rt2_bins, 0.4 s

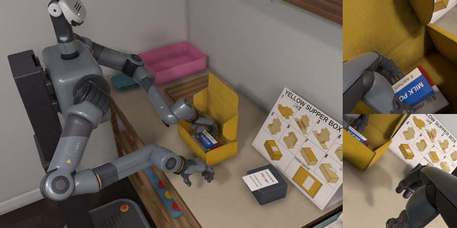R 341 -403 95, 13 -1 -99, 99 -1 13, 52, tips 17 12 123, 27 81 125, 6 81 124, -16 81 120. L 523 -171 51, 1 0 -100, -100 -1 -1, 51, tips 17 -12 124, 27 -80 125, 6 -80 125, -15 -79 121. Base. Camera -108 -1217 1123, 32 73 -61, 89 -45 -6

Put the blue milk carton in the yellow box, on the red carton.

0 128 128 128 128 128 128 115 128 128 128 128 128 128 128 128 128 128 128 128 128 128 128 128 128 128 91 128 133 128 128 124 128 128 123 128 128 123 128 128 128 128
